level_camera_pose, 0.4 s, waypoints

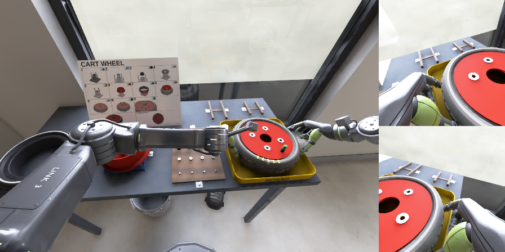R 418 483 394, -47 88 -3, -5 1 100, 70, tips 21 -11 123, 22 104 125, 7 44 74, -10 40 66, -21 39 59. L 163 484 378, 45 89 3, 6 1 -100, 60, tips 24 4 125, 20 -98 126, 6 -44 74, -10 -40 66, -21 -39 60. Base. Head -4 45. Camera 524, 0 71 71, 100 0 0
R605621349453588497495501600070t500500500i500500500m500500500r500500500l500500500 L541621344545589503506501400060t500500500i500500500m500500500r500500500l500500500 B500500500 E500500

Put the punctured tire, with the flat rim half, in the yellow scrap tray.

R607613349453588496492500600060t497503501i502487503m500500499 L538614345545589504507500400051t509491501i496496499
